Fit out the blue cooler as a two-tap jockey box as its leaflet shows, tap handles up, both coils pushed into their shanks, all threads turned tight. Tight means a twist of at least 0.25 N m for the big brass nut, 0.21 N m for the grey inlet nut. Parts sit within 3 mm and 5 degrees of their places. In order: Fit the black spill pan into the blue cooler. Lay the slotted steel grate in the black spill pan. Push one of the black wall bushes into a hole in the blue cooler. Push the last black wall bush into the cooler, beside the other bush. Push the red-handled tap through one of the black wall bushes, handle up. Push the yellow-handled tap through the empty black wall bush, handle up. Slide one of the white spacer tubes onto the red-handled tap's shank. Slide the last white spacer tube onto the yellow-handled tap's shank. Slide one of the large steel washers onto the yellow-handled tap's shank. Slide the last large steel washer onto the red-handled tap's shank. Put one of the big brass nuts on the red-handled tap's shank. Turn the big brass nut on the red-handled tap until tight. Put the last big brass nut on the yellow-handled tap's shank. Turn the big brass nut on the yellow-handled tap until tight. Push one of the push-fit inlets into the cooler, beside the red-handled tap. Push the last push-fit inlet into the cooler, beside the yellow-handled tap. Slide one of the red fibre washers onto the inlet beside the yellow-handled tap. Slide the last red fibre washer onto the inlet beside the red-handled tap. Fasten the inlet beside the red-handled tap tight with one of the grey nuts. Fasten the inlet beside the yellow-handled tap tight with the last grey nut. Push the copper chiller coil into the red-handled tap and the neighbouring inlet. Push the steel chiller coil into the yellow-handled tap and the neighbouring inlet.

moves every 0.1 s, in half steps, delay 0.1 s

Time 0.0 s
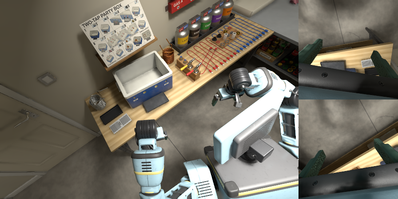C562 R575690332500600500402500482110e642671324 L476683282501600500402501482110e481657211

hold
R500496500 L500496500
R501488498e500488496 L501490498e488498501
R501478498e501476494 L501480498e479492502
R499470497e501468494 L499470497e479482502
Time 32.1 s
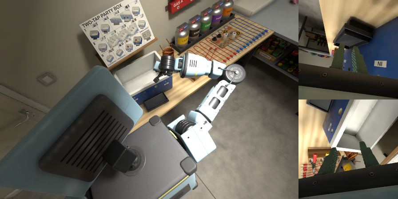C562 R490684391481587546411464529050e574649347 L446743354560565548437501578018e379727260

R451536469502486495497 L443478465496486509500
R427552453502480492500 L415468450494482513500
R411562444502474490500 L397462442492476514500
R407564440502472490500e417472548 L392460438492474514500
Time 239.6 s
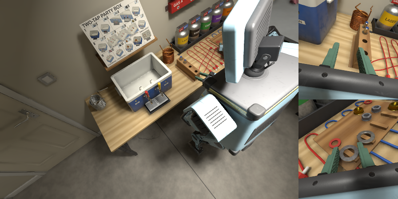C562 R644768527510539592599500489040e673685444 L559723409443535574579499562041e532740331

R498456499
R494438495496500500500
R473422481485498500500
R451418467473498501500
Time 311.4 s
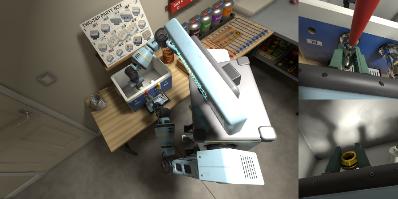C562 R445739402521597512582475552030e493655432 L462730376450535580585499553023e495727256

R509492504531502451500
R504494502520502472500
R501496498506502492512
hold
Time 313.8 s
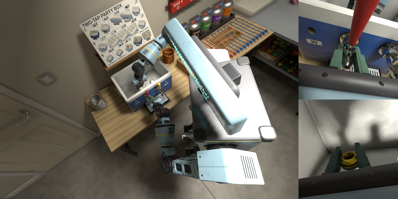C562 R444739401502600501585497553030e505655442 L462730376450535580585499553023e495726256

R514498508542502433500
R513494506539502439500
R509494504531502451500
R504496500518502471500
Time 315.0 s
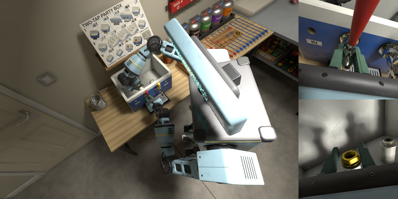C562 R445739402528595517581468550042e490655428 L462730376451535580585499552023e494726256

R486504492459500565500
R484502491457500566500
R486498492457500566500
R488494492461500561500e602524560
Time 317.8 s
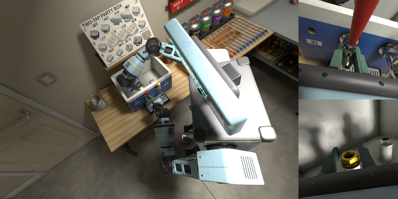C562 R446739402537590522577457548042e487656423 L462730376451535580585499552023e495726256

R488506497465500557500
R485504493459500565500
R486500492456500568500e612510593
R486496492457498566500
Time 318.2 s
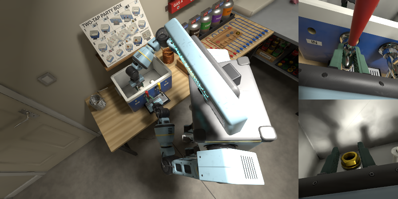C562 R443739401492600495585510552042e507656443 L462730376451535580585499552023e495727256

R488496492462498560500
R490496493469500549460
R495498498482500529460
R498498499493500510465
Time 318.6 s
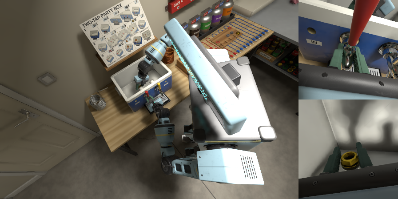C562 R441738399458587474574549546030e523661452 L462730376451535580585499552023e494727256

R498500499499500502500
R500500500504500495500
R503502503515500476500
R506504505526500457500
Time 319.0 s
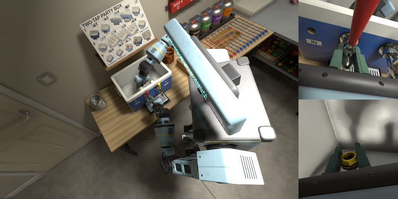C562 R442739399465591478577541548030e520660451 L462730376451535580585499553023e495727256

R510504507535500443500e404466445
R512502508541502435500
R513500510545502430500
R514498508544502432500
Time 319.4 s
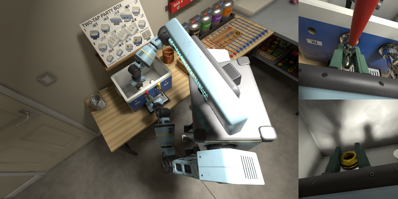C562 R444739401510599506584489553030e498654436 L462730376450535580585499553023e495727256

R512494508538502440500
R509494504531502451500
R504496502518502471500
R501498498507500490512
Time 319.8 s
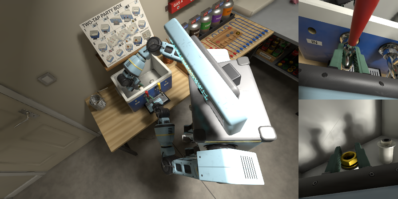C562 R447738403543586527573449546030e484657420 L462730376451535580585499553023e495727256

hold
hold
hold
R499500502498502505500e506490507
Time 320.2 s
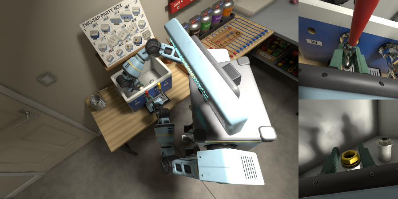C562 R446738402543586527573449546042e484657420 L462730376451535580585499552023e494726256

R496504500485502524500e528482539
R492504498474500543500
R489506495465498557500
R486504492459500565500
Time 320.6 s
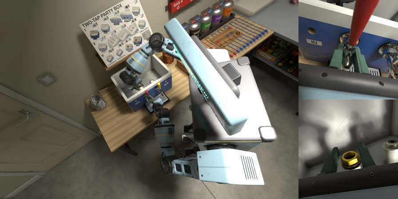C562 R445739402517598511583479552042e495654433 L462730376451535580585499552023e494726256

R484500491456500568500
R484496491457500566500
R488496492462500560500
R492496494469498549460e580522541
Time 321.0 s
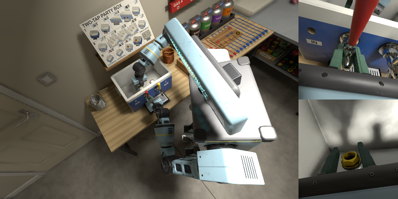C562 R442738399466592479578540548042e517659449 L462730376451535580585499552023e495726256

R495496498482498529460
R498498499493500510465
hold
R500500500502500496500
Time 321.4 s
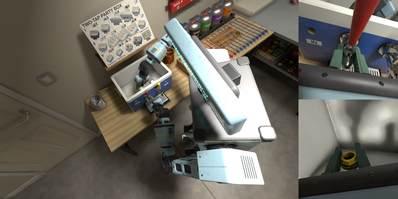C562 R441738399458587474574549546030e523660452 L462730376451535580585499552023e494727256

R503502503514500478500
R506504505526502457500
R510506507536502441500
R512502508542502433500
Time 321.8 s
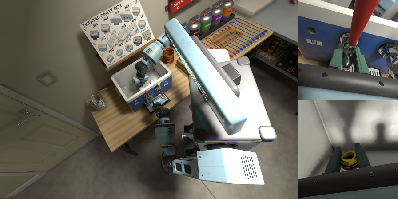C562 R443739400484598489583519552030e511657446 L462730376450535580585499553023e495727256

R513500510544502432500e384476407
R512496508544502432500e390486395
R510494507541502440500
R509494504531502451500
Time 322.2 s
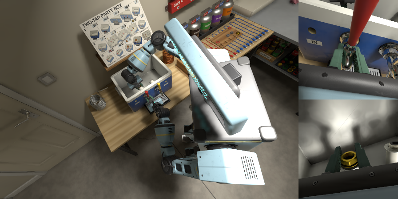C562 R446739402532593520578462550030e488655426 L462730376451535580585499553023e495727256

R504496502517502473500
R501498498507502490512
hold
R500500500
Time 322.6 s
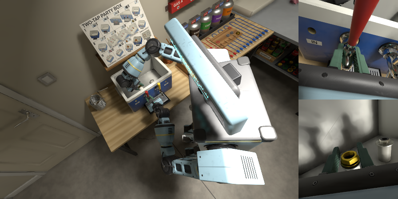C562 R446738402543586527573449546042e484657419 L462730376451535580585499553023e495726256

hold
R499500502498500505500
R496504500485500524500
R493506497474500543500
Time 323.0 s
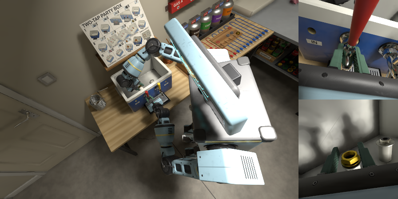C562 R446739402533592520578461549042e486656423 L462730376451535580585499552023e495726256

R489504495464500559500e584484596
R486502492458500567500e600494599
R484500491456498568500
R484498491457498566500
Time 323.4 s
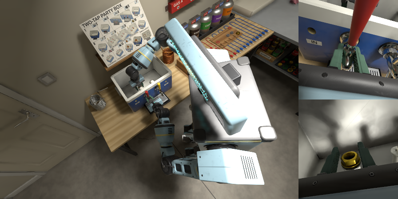C562 R443739400492600495585509553042e506655443 L462730376451535580585499552023e494726256

R488496492462500560500
R492496494469500549460
R495496498482500529460
R498498499493500510467
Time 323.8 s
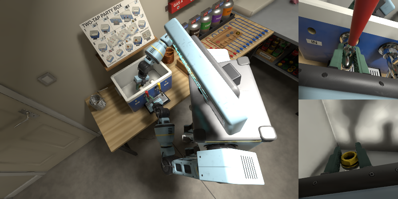C562 R441738399459588475574548546031e523661452 L462730376451535580585499552023e494726256

hold
R500500500502500495500
R504502502514500478500
R506504505526500457500e428472465
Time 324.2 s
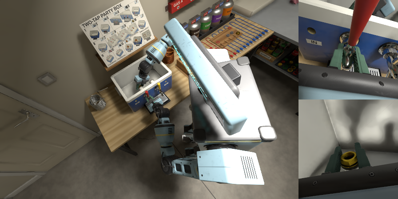C562 R442739399468593480579537549030e520660451 L462730376451535580585499553023e495727256

R510506507536500441500e400464444
R512504508541502435500
R514500508544502432500
R514496508544502432500
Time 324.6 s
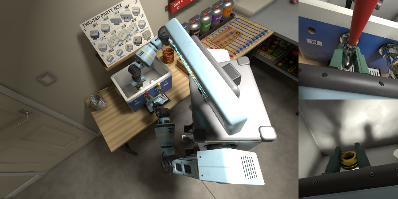C562 R445739401515598509583482552030e498654437 L462730376450535580585499553023e495727256

R512494508539502439500
R509494504531502451500
R506496501518502471500
R501498498
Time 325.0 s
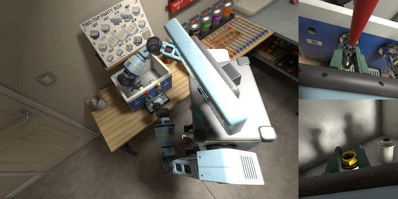C562 R447738403543586527573449546030e484657420 L462730376451535580585499553023e495727256

R499498497501500498500
Re496492494
hold
hold
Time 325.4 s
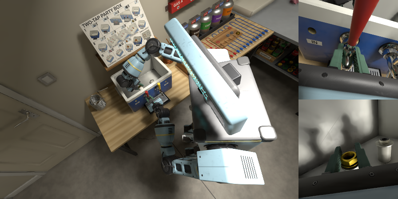C562 R447738403543586527573449546030e484656419 L462730376451535580585499553023e495727256

R500500500500500500500
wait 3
R498500499500500500512
hold
hold
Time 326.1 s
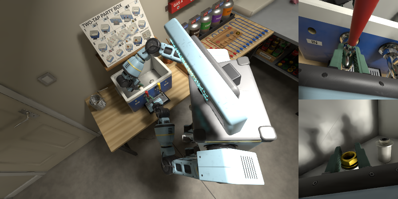C562 R446738402543586527573449546042e484656419 L462730376451535580585499553023e495726256

hold
R502500501499500502500
R498502499487500518500
R491504496475500539500
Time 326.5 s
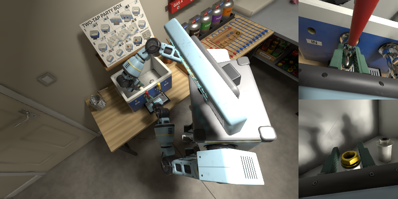C562 R446739402538589524576455547042e486655422 L462730376451535580585499552023e494726256

R489506495465500557500
R488506492459500565500
R484500491456500568500e609510594
R484498491456500568500e611520579
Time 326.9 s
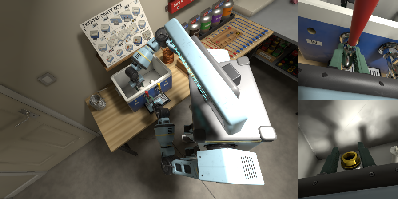C562 R443739400494600497585507553042e505655442 L462730376451535580585499552023e494726256

R486496492461500561500
R490496493465500552460
R494498495478500534460
R498500499492500514460
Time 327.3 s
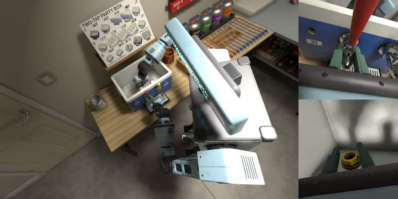C562 R441738399459587474575549546031e523660452 L462730376451535580585499552023e495726256

hold
R500500500501500498500
R504502502511500481500
R506504505525500461500
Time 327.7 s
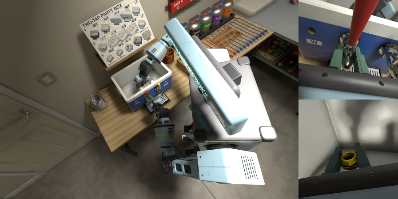C562 R442738399462590477576545547030e521660451 L462730376451535580585499553023e495726256

R508506506535500443500
R512504508541502435500e389466430
R514500508544502432500e382472411
R514496508544502432500e389488401
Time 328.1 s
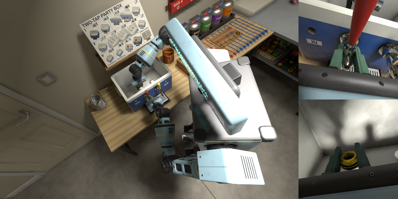C562 R445739401512599508584486552030e500654438 L462730376450535580585499553023e495727256

R512494508540502437500e403504399
R509494504533502447500e424516406
R504494500519502467500
R501496498508502486512
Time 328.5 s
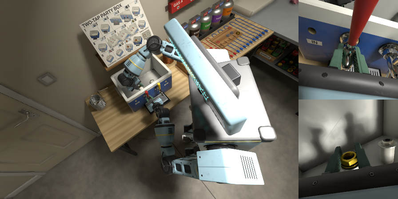C562 R447738402542587526574451546030e484656420 L462730376451535580585499553023e495726256

hold
hold
hold
R500502500499500502500
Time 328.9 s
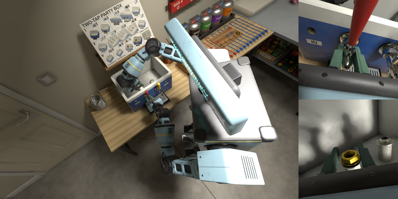C562 R446738402543586526574450545042e484656419 L462730376451535580585499552023e495726256

R497504501487500518500
R492504498475500539500
R488504497465500557500
R488504492459500565500
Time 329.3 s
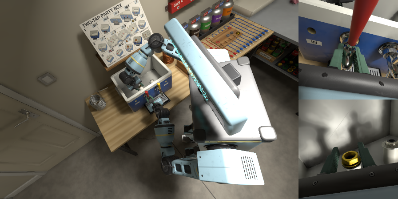C562 R445739401513599508584485552042e494654432 L462730376451535580585499552023e494726256

R486502492456500568500e609508594
R484498491457500566500
R486496492461500561500
R490494493467500553460
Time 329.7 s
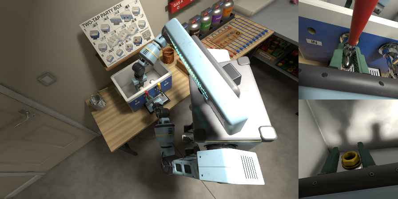C562 R442739399471594482580534549042e516658449 L462730376451535580585499552023e495726256

R495496496480500535460
R498500499492498514465
hold
R500500500501500498500
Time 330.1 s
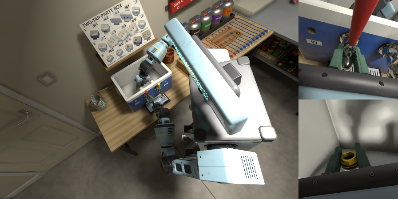C562 R441738399458587474574550545030e524660452 L462730376451535580585499553023e495726256

R504502502511500481500
R507504503525500461500
R508506506535500443500
R512504508541502435500e389468430
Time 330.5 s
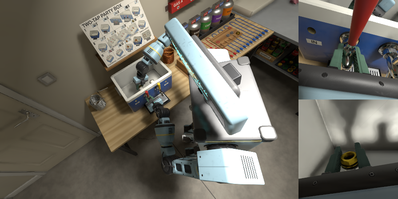C562 R443739400487599492584515552030e512657447 L462730376451535580585499553023e495727256

R514500508542502431500e382470411
R514498508542502431500
R512494508540502437500
R509494504533502447500
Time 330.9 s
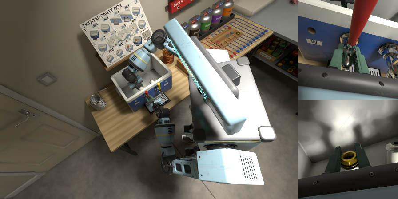C562 R446739402529594518580466550030e489654427 L462730376451535580585499553023e495727256

R506494501521502468500
R501496498508500488512
hold
R500500500
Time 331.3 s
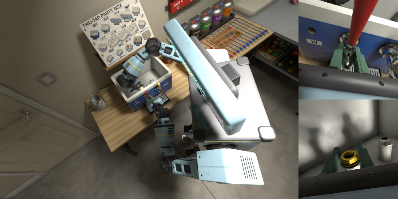C562 R447738402542587526574450546042e484656420 L462730376451535580585499552023e494727256

hold
R499502502499502502500
R496504500489502519500
R492504498475500539500e552480565
R491504496466500555500e578482589
